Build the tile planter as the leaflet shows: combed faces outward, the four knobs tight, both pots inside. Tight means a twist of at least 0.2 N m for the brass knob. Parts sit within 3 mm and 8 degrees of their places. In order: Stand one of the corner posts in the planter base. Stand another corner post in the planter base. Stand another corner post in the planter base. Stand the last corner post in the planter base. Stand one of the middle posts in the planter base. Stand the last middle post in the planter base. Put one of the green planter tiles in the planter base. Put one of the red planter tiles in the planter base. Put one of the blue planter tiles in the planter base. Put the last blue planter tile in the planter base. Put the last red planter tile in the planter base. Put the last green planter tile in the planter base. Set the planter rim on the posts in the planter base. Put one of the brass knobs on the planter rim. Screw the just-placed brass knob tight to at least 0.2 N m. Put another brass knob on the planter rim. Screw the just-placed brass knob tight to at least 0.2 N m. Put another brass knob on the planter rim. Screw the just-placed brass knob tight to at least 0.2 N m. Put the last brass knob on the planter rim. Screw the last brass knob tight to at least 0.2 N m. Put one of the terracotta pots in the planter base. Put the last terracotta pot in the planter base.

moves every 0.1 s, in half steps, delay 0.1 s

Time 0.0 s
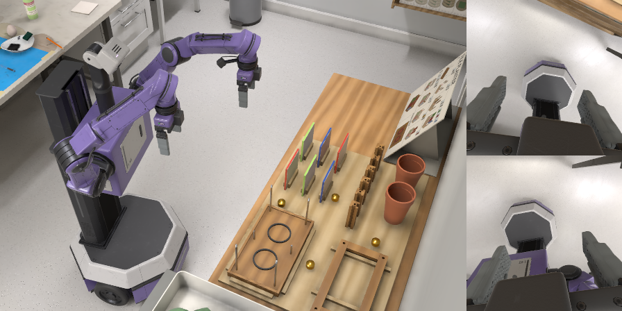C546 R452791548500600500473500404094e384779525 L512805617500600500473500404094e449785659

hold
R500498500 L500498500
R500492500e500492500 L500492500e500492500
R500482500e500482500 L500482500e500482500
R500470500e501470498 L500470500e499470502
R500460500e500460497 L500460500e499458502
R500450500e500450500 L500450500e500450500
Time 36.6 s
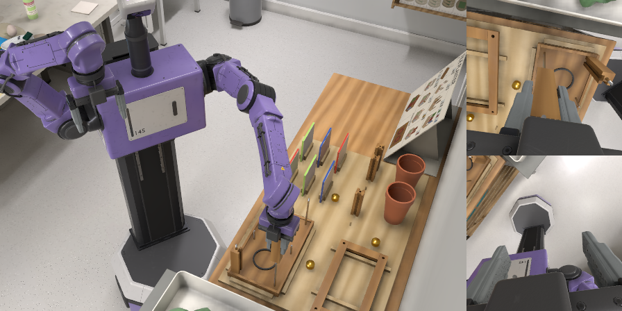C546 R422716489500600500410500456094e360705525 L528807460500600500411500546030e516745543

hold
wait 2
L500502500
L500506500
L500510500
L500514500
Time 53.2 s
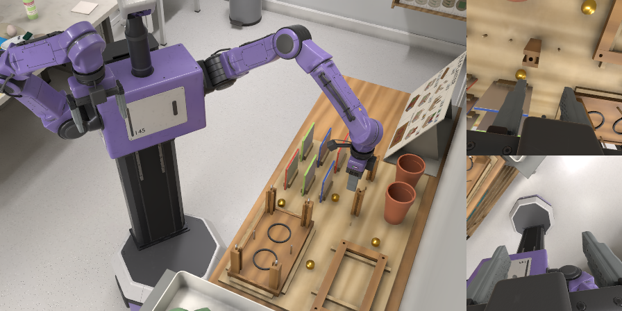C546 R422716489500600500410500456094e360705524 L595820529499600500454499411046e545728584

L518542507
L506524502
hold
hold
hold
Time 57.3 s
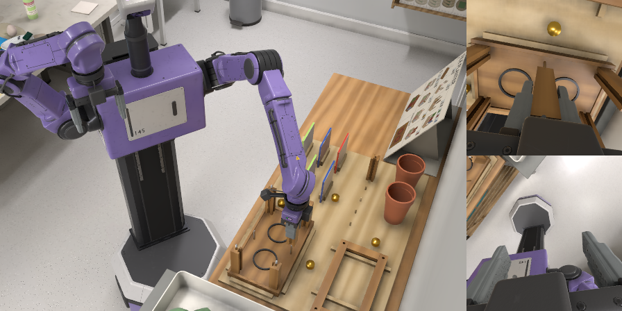C546 R422716489500600500410500456094e360705525 L542828488500600500455500411030e521728556

hold
hold
hold
hold
L503500500
L503502500
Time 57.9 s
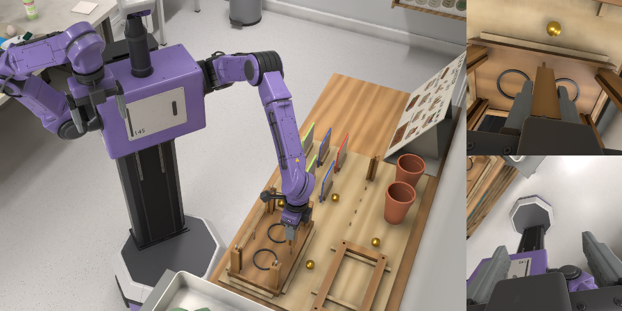C546 R422716489500600500410500456094e360705525 L542829488500600500454500411030e521728556

L503506500
L502510501
L500512500
L500514500
L500514500
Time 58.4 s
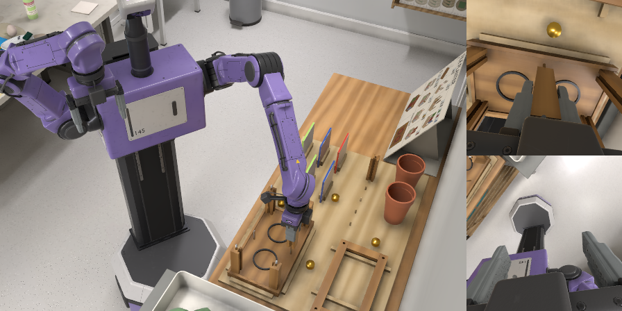C546 R422716489500600500410500456094e360705525 L543830488500600500454500411030e522729555

L500514500
L500512500
hold
hold
hold
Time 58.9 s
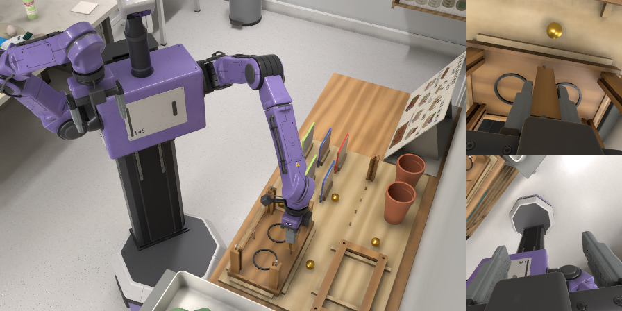C546 R422716489500600500410500456094e360705525 L543833488500600500454500411030e522731554

hold
L500518500
L500534500
L500544500
L500542500
L500534500
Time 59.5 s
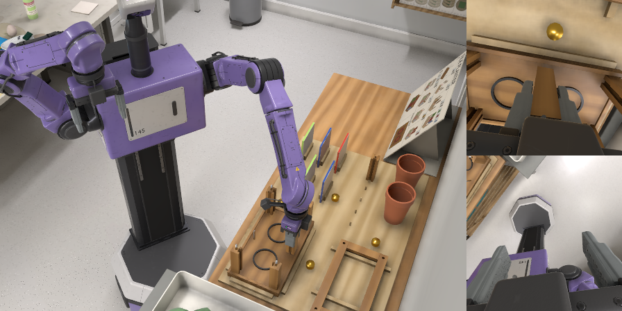C546 R422716489500600500410500456094e360705525 L543837488500600500455500411030e522733553

L500524500
L500514500
hold
L500502500
hold
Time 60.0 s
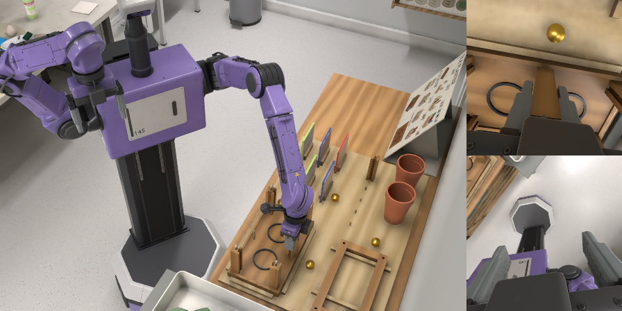C546 R422716489500600500410500456094e360705525 L543842488500600500454500411030e523736551

hold
L500500500500500500516
hold
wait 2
L499486502
L500462500
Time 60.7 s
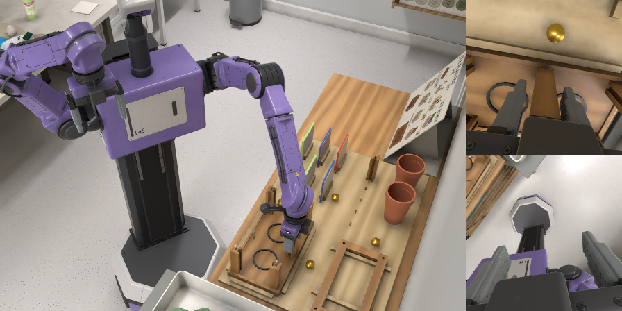C546 R422716489500600500410500456094e360705525 L543842488500600500454500411046e523736551

L500426500
L502390501
L508380512
L522394526e506444552
L546428554e523456560
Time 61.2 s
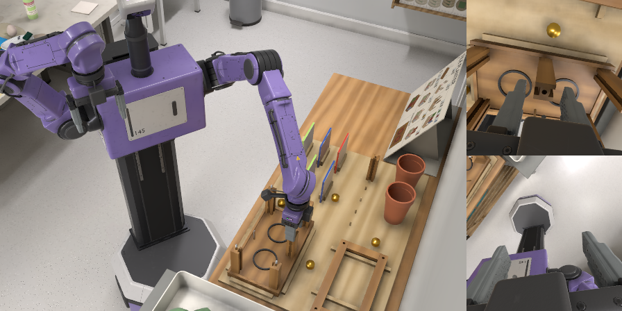C546 R422716489500600500410500456094e360705525 L543827488500600499454500411046e521728556

L576462584
L600486608
L613498621
L616502627
L616504630
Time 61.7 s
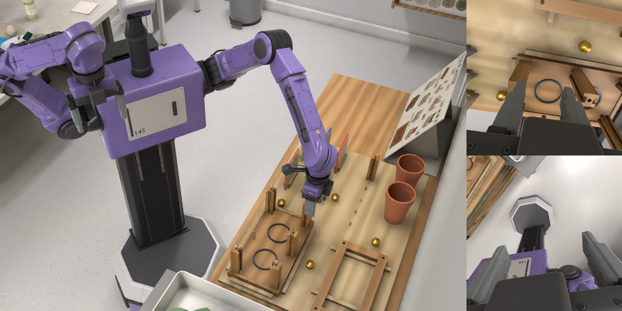C546 R422716489500600500410500456094e360705525 L560818506500600499454499411046e528720570

L616506630e554502586
L618506631e552508587
L619506632e549514585
L619506632e545520581
L619506632e543526577
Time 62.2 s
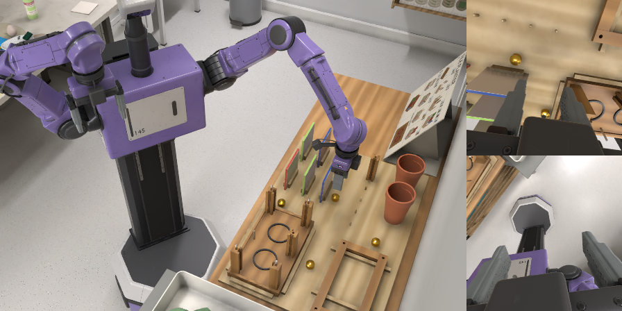C546 R422716489500600500410500456094e360705524 L584819531499600499454499411046e539721587

L619506632e541532573
L618506631e539538569
L616506630
L608510620
L592518602
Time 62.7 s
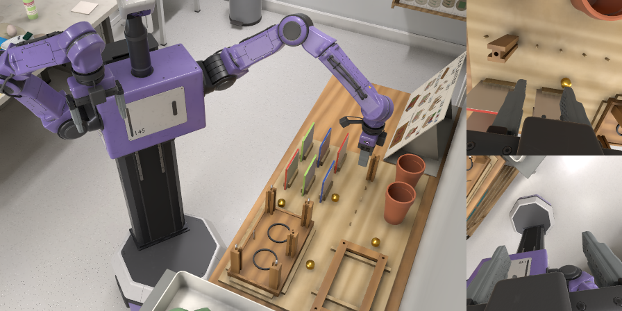C546 R422716489500600500410500456094e360705524 L608820557499600499454499411046e548727601

L568530574
L541544544
L521542522
hold
L502512501
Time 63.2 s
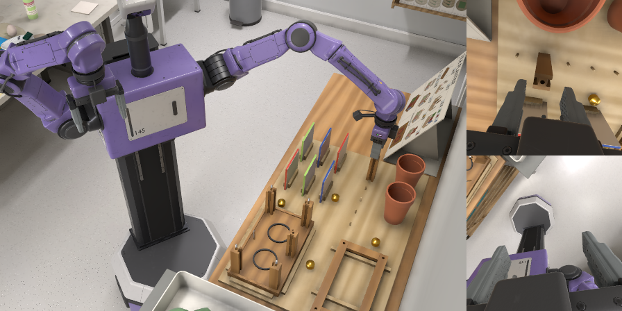C546 R422716489500600500410500456094e360705524 L619827568499600500454499411046e554736606

L500504500
hold
hold
hold
L500520500
L499542502
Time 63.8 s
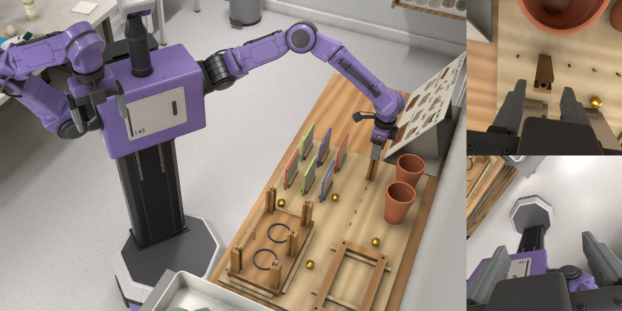C546 R422716489500600500410500456094e360705524 L620828569500600500454500411046e554737605

L499572502
L500590503e521548494
L502586501
L500570500
L500546500
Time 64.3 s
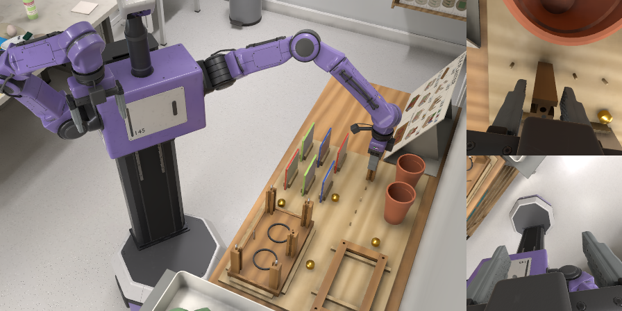C546 R422716489500600500410500456094e360705524 L620843569499600500454500411046e557743604

L497526500
hold
L500504500498500499460
L500500500500500500460
L500500500500500500460
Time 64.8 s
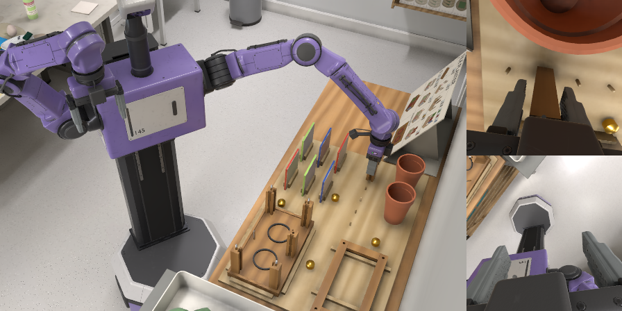C546 R422716489500600500410500456094e360705524 L620847569500600500454500411033e558746603

L500500500500500500490
L500494500500500500490
L500472500500500500490
L500440500
L500396500
L497360497
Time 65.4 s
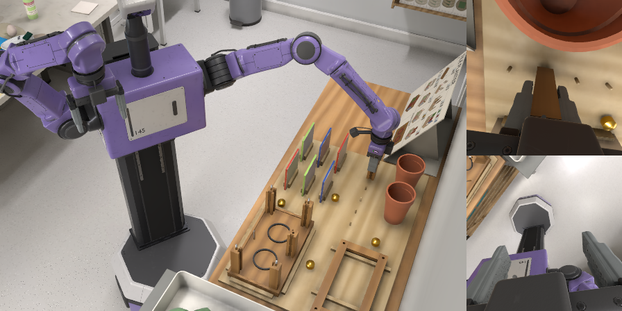C546 R423716489500600500410500456094e360705524 L620844569500600500454500411030e557744604

L480346489
L459352477e452416517
L424388453e447416508
L393426432e441420496
L367462413e440426482
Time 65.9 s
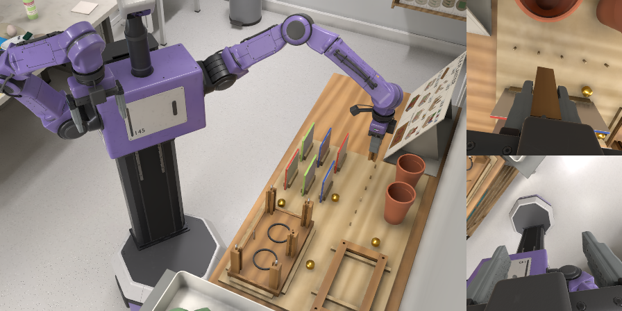C546 R422716489500600500410500456094e360705524 L615817565500600499454500411030e549729607

L353482405e440432469
L346494401e441440462
L344498400e442448454
L343500399e441454449
L343500399e442460444
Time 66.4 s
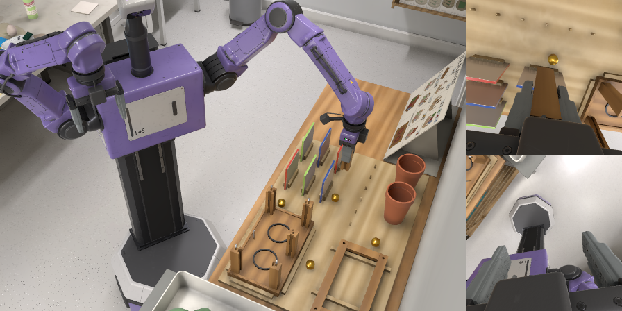C546 R422716489500600500410500456094e360705524 L587812548501600500455500411030e537715601

L343502399e440466440
L343502399e440472435
L340502399e437478432
L341502397e435484431
L340502399e435490428
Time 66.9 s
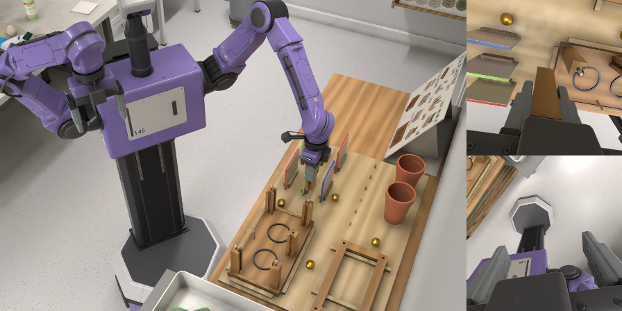C546 R422716489500600500410500456094e360705524 L556812528501600500455500411030e525708589

L343502399e433496427
L346508401e433504424
L355520406e437512422
L382550426e453526422
L414578447e470536423
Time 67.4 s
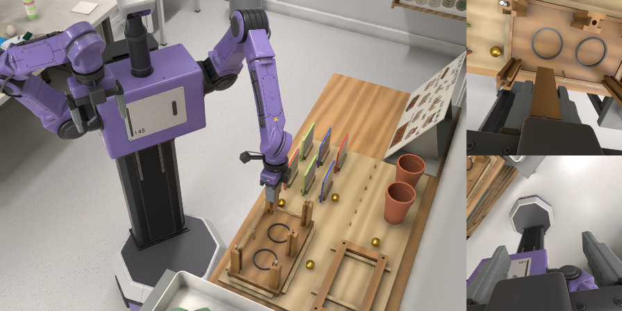C546 R422716489500600500410500456094e360705524 L526813509501600500455501411030e511708575

L449590471e487540435
L474582484e498536449
L489556494
hold
hold
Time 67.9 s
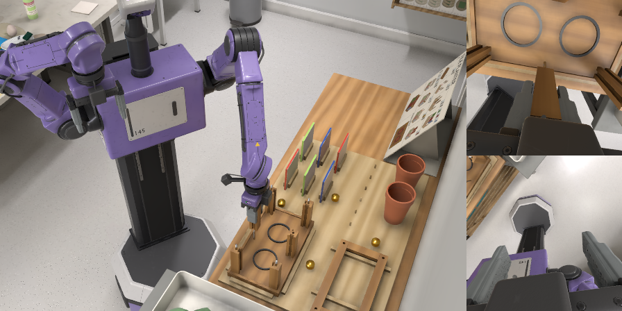C546 R422716489500600500410500456094e360705525 L515826502500600500454500411030e507714563

hold
hold
hold
hold
L500502500
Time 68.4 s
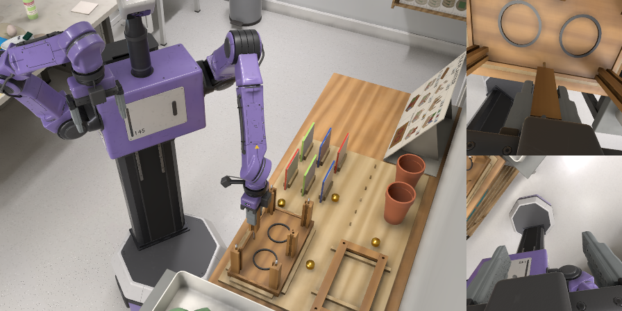C546 R422716489500600500410500456094e360705525 L515829502500600500454500411030e508715562

L500506500
L500510500
L502512501
L502514501
L500514500
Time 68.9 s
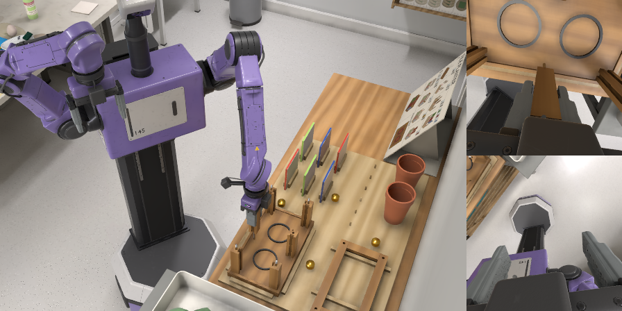C546 R422716489500600500410500456094e360705525 L515830502500600500455500411030e508716561

L500514500
L500514500
hold
hold
hold
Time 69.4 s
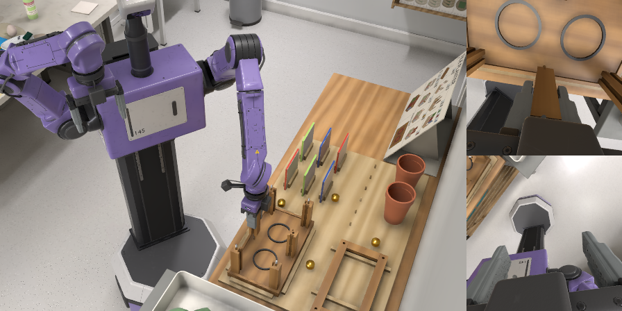C546 R422716489500600500410500456094e360705525 L515833502500600500454500411030e508717560

hold
L499518502
L500536500
L500546500
L500542500
L500532500
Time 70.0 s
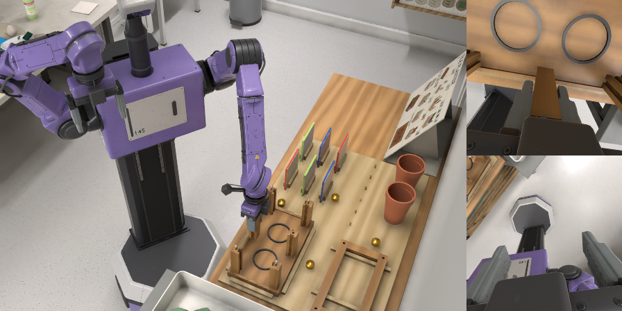C546 R422716489500600500410500456094e360705525 L515838502500600500454500411030e508719557

L500524500
L500514500
hold
hold
hold
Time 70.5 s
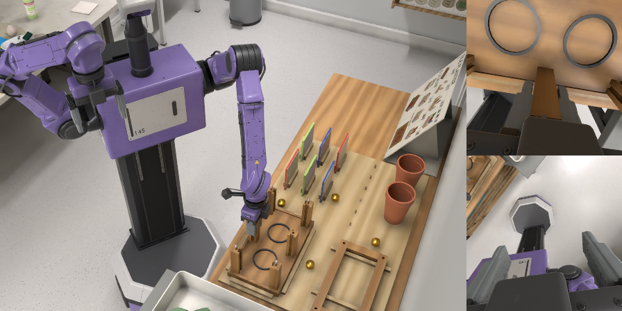C546 R422716489500600500410500456094e360705525 L515842502500600500454500411030e508722555

hold
L500500500500500500516
hold
hold
hold
L499484502
